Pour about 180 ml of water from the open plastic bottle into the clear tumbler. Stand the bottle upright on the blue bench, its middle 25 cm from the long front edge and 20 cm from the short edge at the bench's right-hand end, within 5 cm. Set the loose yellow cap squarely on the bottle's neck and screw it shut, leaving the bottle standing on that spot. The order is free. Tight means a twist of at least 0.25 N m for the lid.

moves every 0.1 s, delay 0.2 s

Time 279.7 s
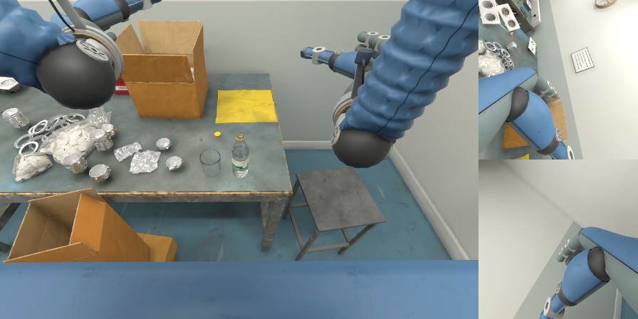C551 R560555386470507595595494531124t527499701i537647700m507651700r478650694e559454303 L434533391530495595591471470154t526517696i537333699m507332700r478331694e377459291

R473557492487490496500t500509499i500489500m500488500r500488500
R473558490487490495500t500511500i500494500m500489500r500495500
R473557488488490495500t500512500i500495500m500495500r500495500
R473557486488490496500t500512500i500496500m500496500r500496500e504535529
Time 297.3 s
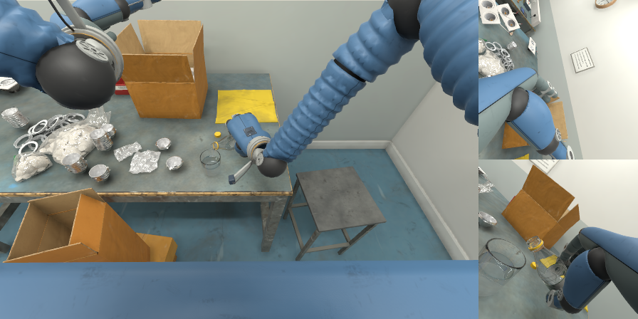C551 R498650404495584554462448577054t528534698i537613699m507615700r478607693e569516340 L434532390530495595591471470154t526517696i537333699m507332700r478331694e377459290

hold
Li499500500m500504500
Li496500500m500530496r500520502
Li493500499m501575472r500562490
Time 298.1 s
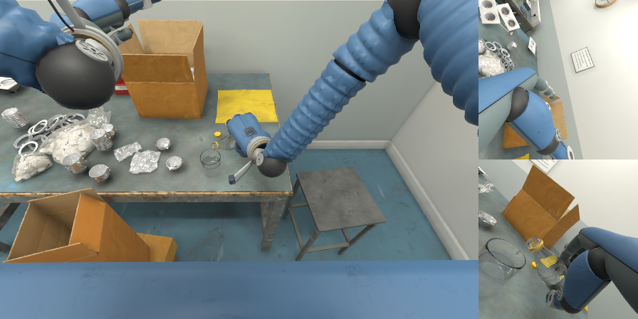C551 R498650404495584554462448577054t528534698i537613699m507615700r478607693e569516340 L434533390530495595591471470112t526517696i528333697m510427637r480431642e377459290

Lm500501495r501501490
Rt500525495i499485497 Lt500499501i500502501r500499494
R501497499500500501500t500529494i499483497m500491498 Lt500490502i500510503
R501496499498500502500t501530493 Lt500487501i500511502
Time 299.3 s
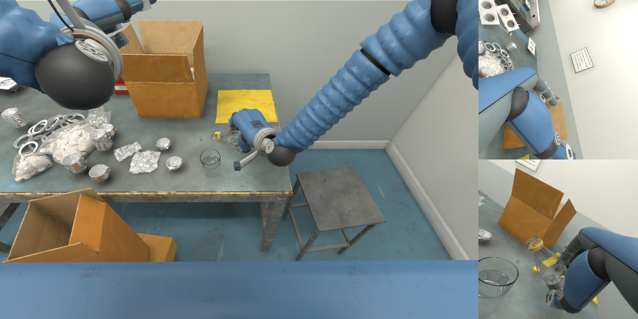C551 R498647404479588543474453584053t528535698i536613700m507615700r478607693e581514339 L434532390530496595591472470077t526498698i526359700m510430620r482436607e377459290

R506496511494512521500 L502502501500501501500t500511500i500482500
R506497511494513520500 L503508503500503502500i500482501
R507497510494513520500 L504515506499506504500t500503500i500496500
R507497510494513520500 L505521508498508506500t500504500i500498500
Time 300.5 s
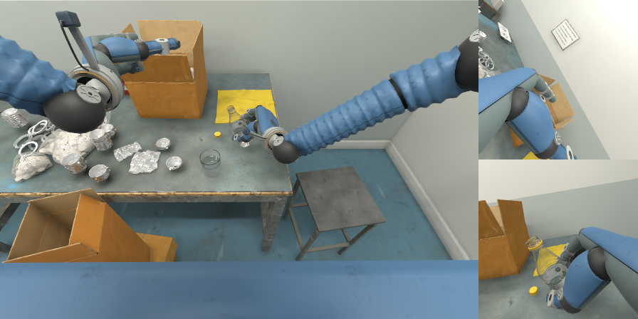C551 R501645415441569541538478590053t528535698i536613700m507615700r478607693e607536336 L440556401556511582583491445092t526505698i526345700m510430620r482436607e373467297

R505503508495511517500 L510550522494518517500t500495500i500509500
R504509506496509514500e503530497 L510549522494518517500t500495500i500509499e510515520
R503517504497506510500e500530498 L510550523494518517500t500495500i500503499e513515522
R502521501e497529498 L510549523494518517500t500493500i500504500
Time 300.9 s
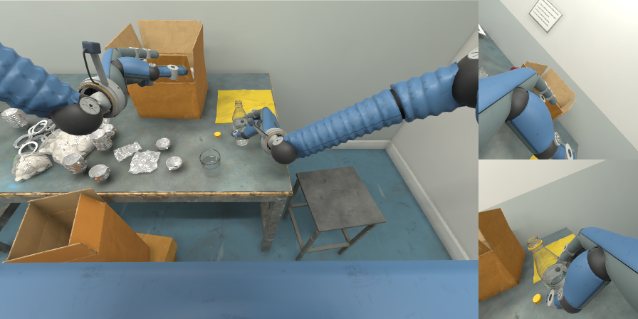C551 R501645418433559546553494585053t528535698i536613700m507615700r478607693e610544335 L444574407569526568570502428080t527498698i526354700m510430620r482436607e373473303

R502519500500502502500e493521500 L511549523494518517500i500506500
R501515498e494516500 L511548523494518518500t500494500
R501509498e493510501 L511548523495518518500t500495500i500505500
R501504498e495505501 L512548523495517518500t500494500i500506500
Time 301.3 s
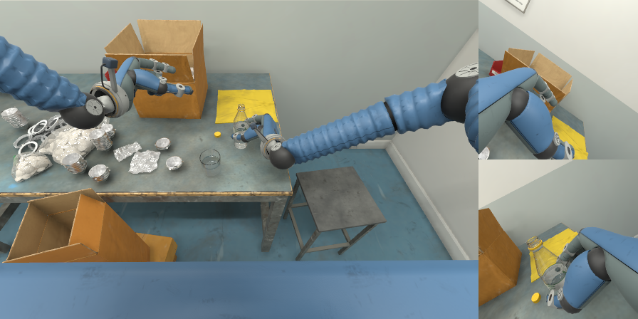C551 R502652419432555547556499583053t528535698i536613700m507615700r478607693e611552334 L448591414576542550552508415070t527491698i526361700m510430620r482436607e375479309

Re496503501 L513549523495517518500t500490500i500506500
L513549524495517517500t500494500i500506500
L513548525496517517500t500491500i500505500
L514548525496517517500t500495500i500506500
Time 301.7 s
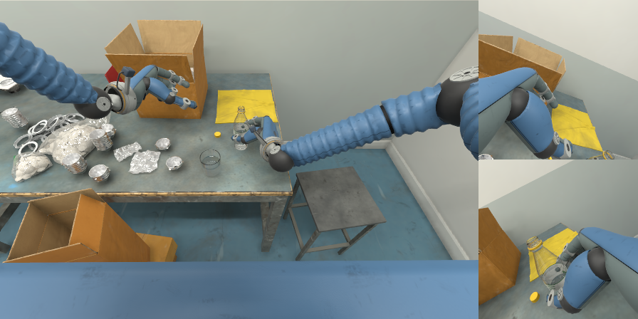C551 R502653419432555548557498582053t528535698i537613700m507615700r478607693e610554334 L452608421576558530530511405057t527482698i526368700m510430620r482436607e379486316

L513547524497516517500t501492496i500505500e516542526
L513546523497515517500t500497499i500505498e528539528
L512545523498515516500t501495495i501506494e549533532
L514545524498515516500t500498497i501505491e567532535
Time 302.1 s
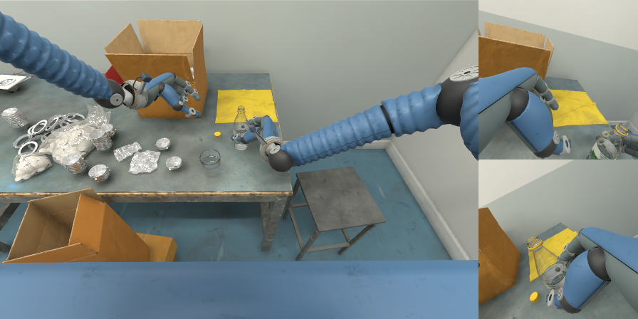C551 R502653419432555548557498582053t528535698i537613700m507615700r478607693e610554334 L457628429567573509505508400044t527473696i527376699m510430620r482436607e382502325

L516547524498515516500t501495493i501504491
L519550522498515516500t501493487i501503491
L521552517498513514500t502493484i502504491
L523551511499509511500t501497490i502504492
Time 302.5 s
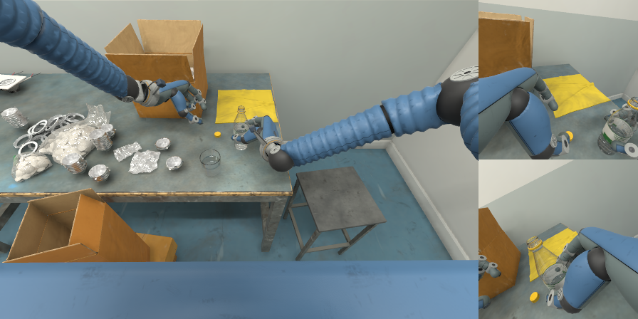C551 R502653419432555548557498582053t529535698i537613700m507614700r478607693e609554334 L460644435555583494484503401033t529466687i528384687m510430620r482436607e403511335

L523548505500505508500t500498501i501504500m501500499r500500498
Rt500529493i500482496m500491498 L521544500t499501502i500501498m501500500r500500499e522548508
L518537498t500499501i500502499
L514529497502499501500t500495499i501505497m500500496r500499497
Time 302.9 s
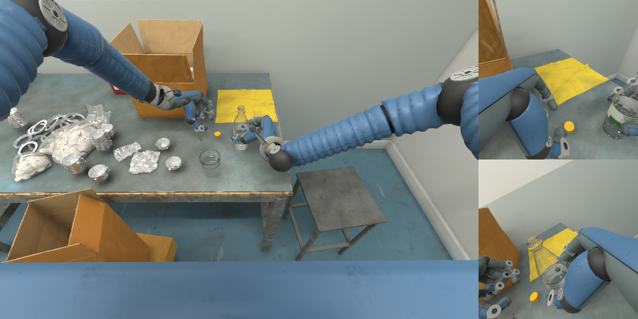C551 R501653419432555548557498582053t529535698i537613700m507614700r478607693e609554333 L465659437546588487474499403027t529462680i530388682m511430619r482436606e416523339

L510519497t500500497i500499499m499500500r500500501
hold
hold
hold
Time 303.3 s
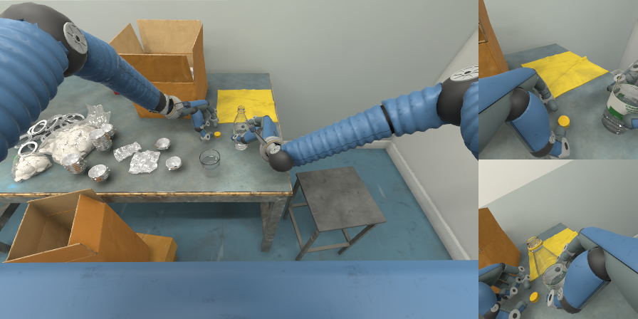C551 R501653419432555548557498582053t528535698i537613700m507615700r478607693e609554333 L469669437545588487474499403025t529461677i530390679m510430618r482435606e419532340

hold
hold
L501499498
L503500498501499499500
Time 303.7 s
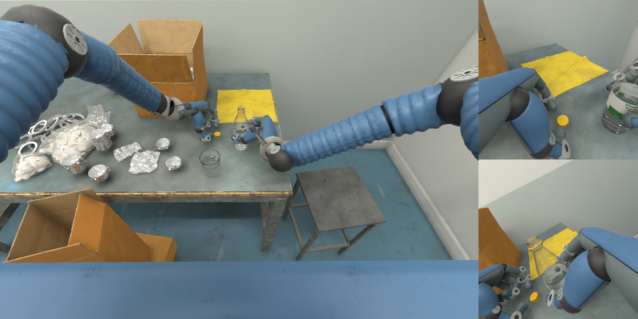C551 R501653419432555548557498582053t528535698i537613700m507615700r478607693e609554333 L469669437545589488475500403027t529462676i530388679m510430619r482436607e419533340

L505501498
L506502497
L506501497
L507501497
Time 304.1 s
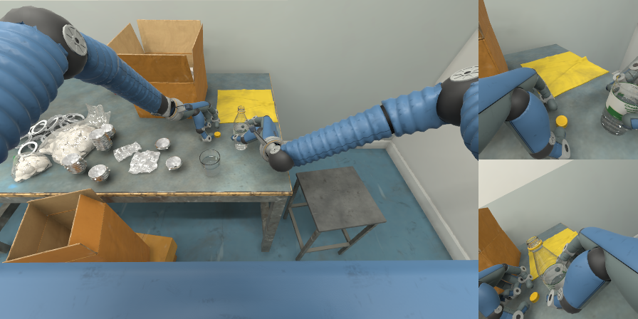C551 R501653419432555548557498582053t528535698i537613700m507615700r478607693e609554334 L470670437546588489475500403027t529463676i530388679m510430619r482436607e418533340

L507501498
L506501498
L504502498
L502504498
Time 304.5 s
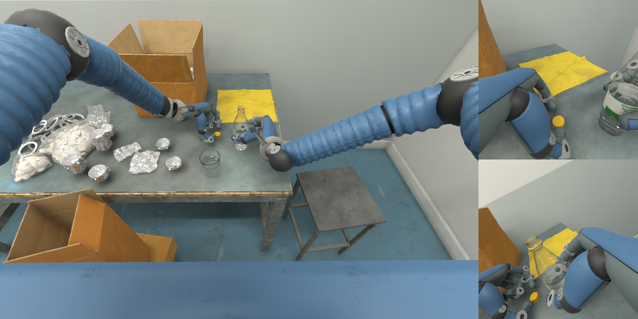C551 R501653419432555548557498582053t528535698i537613700m507615700r478607693e609554334 L473671437546588489476501403027t529463676i530388679m510430619r482436607e419534340

L501505498
L500506498
L500505498
L500505498
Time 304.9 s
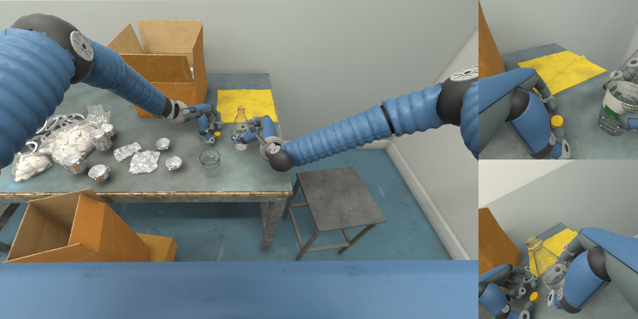C551 R501653419432555548557498582053t528535698i537613700m507615700r478607693e609554334 L473673437546588489475500403027t529463676i530388679m510430619r482436607e420536341

R500498499500500500500 L500498497500500500500
hold
Lt500499500
hold
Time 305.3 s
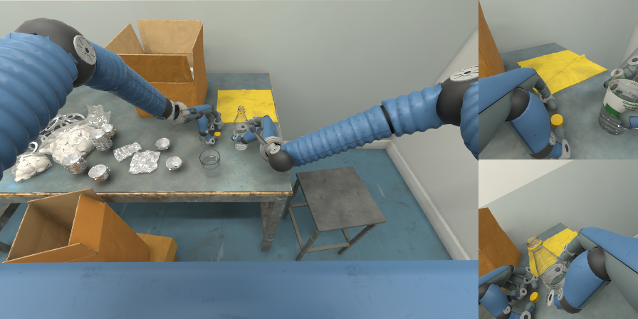C551 R501653419432555548557498582053t528535698i537613700m507615700r478607693e609554334 L474674437546588489475500403027t529463676i530388679m510430619r482436607e420537341

hold
Li500500499
hold
L499498499t500496500i500505500
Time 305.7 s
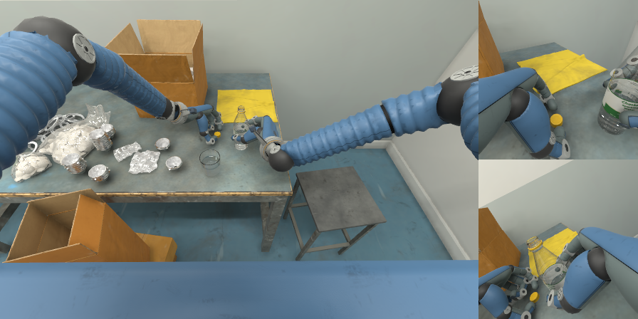C551 R501653419432555548557498582053t528535698i537613700m507615700r478607693e609554333 L474674437546588489475500403027t529462676i530388679m510430619r482436607e420537340

L499499499
Li500504500
Lt500493500i500505500
Lt500494500
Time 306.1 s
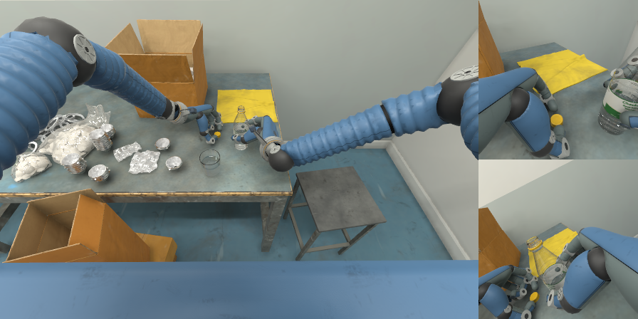C551 R501653419432555548557498582053t528535698i537613700m507615700r478607693e609554333 L473674437546588488475500403021t529458676i531392678m510430619r482436607e420537340

Li500505500
Li501505500
Lt500499500i501505500
Lt500502500i500501500
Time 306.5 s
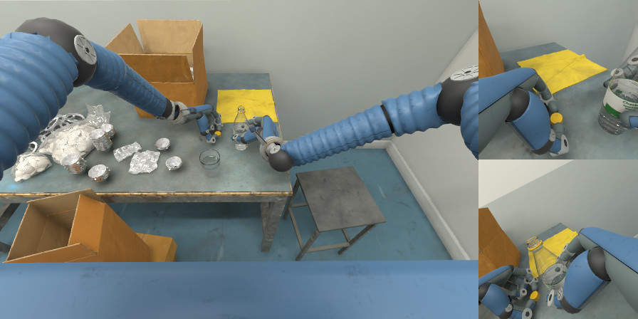C551 R501653419432555548557498582053t528535698i537613700m507615700r478607693e609554333 L473674437546588488475500403013t529453676i531397679m510430619r482436607e420537340

Lt500500499i500502498m501500498r500500498
Lt501496498i501504497m501501495r500500495
Lt501494498i501505498m500501495
Lt500495499m500500495r500500495
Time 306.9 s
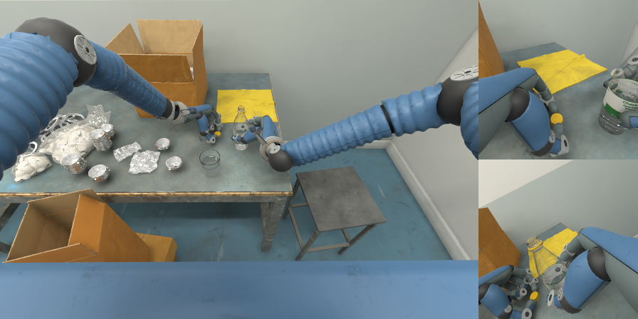C551 R501653419432555548557498582053t528535698i537613700m507615700r478607693e609554333 L473674437546588488475500403013t530454676i532399678m511430618r482436606e420537340

Lt500497500i500503500m500500495r500500495
L499497497m500500495r500499495
L499496496m500500495r500499496
Lt500498499i500502499m500500495r500499496
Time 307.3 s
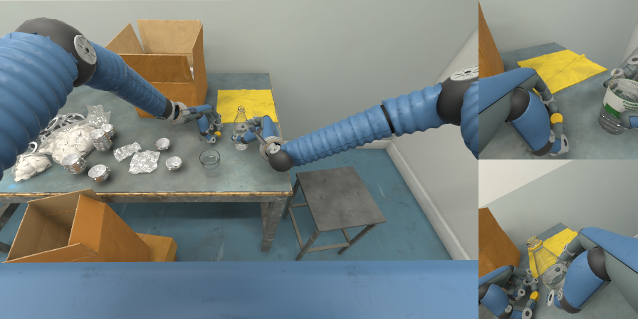C551 R501653419432555548557498582053t528535698i537613700m507615700r478607693e609554333 L473674437546588488475500403011t530452676i532400678m511431610r482435598e420537340

Lm500499497r500499497
Lm500498498r500498498
Lt501497499i501503499
hold
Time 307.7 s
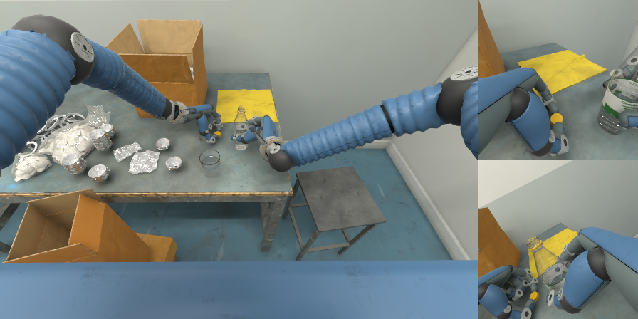C551 R501653419432555548557498582053t528535698i537613700m507615700r478607693e609554333 L473673436546588489475500403012t529453676i532400678m511430605r482433593e420536340

hold
L500494498
L500488498
L500477497500499500500
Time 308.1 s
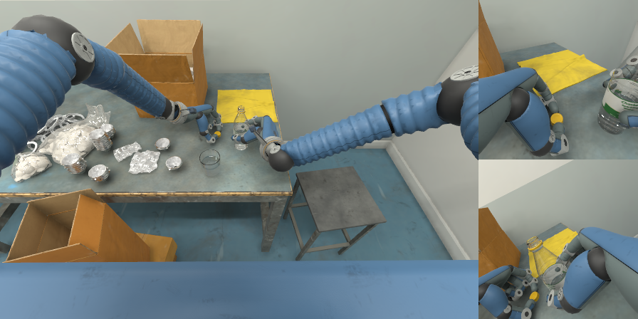C551 R501653419432555548557498582053t528535698i537613700m507615700r478607693e609554333 L473673436546588488475500403012t530453676i532400678m511429605r482433593e420536340

L500467496500497500500
L502454494500493500500t501496499i500504499
L505444491500489500500t501495499m500500499r500499499e488450493
L506445488500487500500i500505499m500499498r500499498e482452491
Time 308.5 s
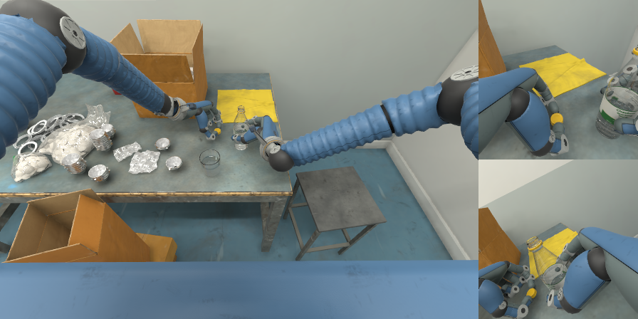C551 R501653419432555548557498582053t528535698i537613700m507615700r478607693e609554333 L474667436546588490477501403012t530453676i532400678m511429605r482433593e419531340

L507452486499488500500t501494498i501506498m500499498
R500498499 L507461486499489500500m500499498r500500498
L508465487499490500500t501493498
L511462485499489500500
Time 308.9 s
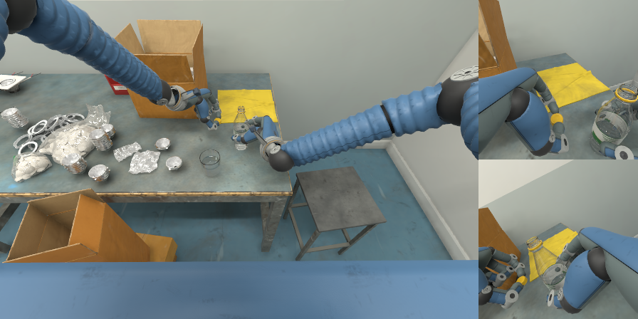C551 R502653419432555548557498582053t528535698i537613700m507615700r478607693e610554334 L475650435547588497492501400012t530452676i532400679m511428603r482432591e412513337

L515456481499486500500r500499500
L515450480499483501500
L516446480499481501500e575451468
L517446481498480501500e575456462
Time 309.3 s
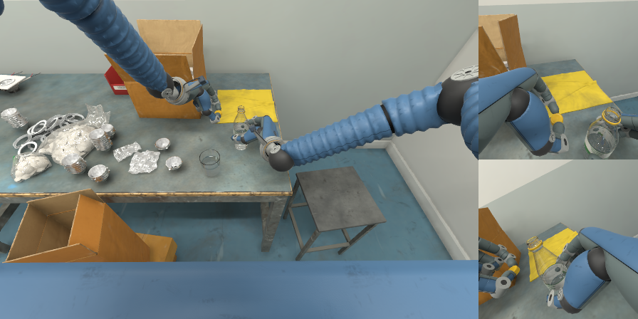C551 R501653419432555548557498582053t528535698i537613700m507615700r478607693e609554333 L478637432548588505507502400012t530452676i532400679m511428602r482431590e428496332

R500498499 L518452480498480501500e571465461
L518461480498481501500e562474463
L517474480499484501500e551485469
L516484482499487500500e536493478
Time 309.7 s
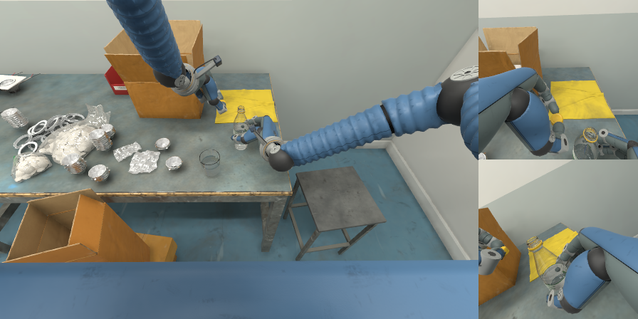C551 R501653419432555548557498582053t528535698i537613700m507615700r478607693e609554334 L483620426545588516532501405012t530452676i532400679m511428602r482431590e461477316

L515491483499489500500e521497486
L514496485499491500500e509498493
L515499485500492500500e501498498
L514501484500492500500e497499501
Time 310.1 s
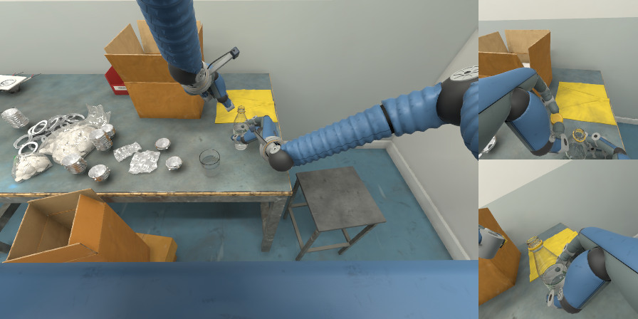C551 R501653419432555548557499582053t528535698i537613700m507615700r478607693e609554334 L487616422542588522544501410012t530452676i532400679m511428602r482431590e471474309

L513501485499492500500e496500503
L511502486499493500500e495501504
L508501489499495500500e496503505
Le496504506
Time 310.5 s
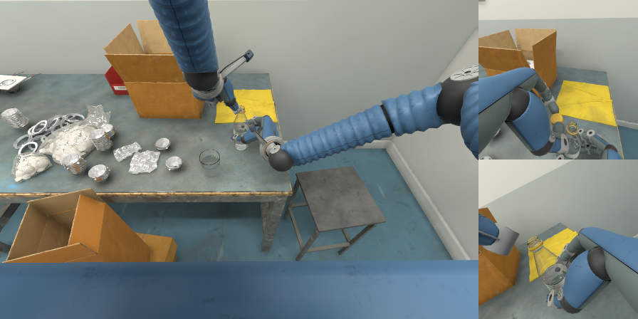C551 R501653419432555548557498582053t528535698i537613700m507615700r478607693e609554334 L492616417539588526554501416012t530452676i532400679m511428602r482431590e472471306

hold
hold
L499499498499501499500
hold
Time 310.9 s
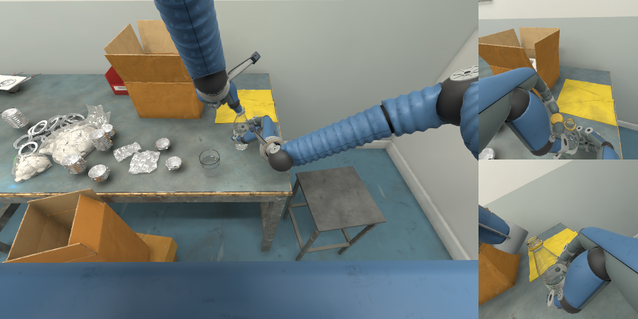C551 R501653419432555548557498582053t528535698i537613700m507615700r478607693e609554334 L493617415538588527556501417012t530452676i532400679m511428602r482431590e471471306

hold
hold
hold
hold
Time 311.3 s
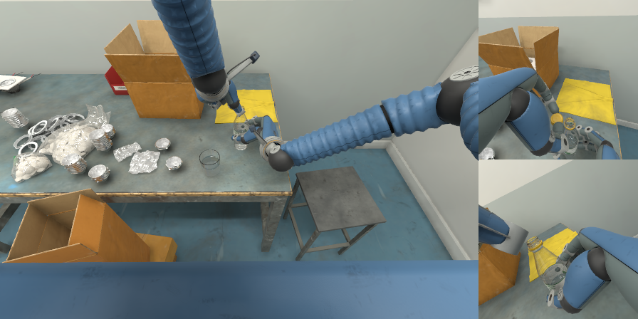C551 R501653419432555548557498582053t528535698i537613700m507615700r478607693e609554334 L494617415539588526555500417012t530452676i532400679m511428602r482431590e470470307

L498499499
hold
hold
L502498502
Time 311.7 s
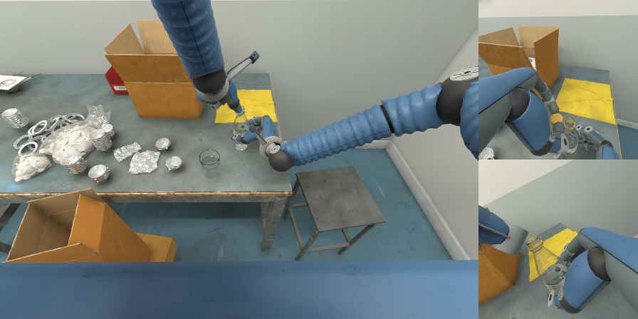C551 R501653419432555548557498582053t528535698i537613700m507615700r478607693e609554334 L493617415539588526555500417012t530452676i532400679m511428602r482431590e470470307

L507499504e509511504
L514499507e509513506
L518500509e507515508
Rt502529494m500490497r500499500 L517502508e505516510
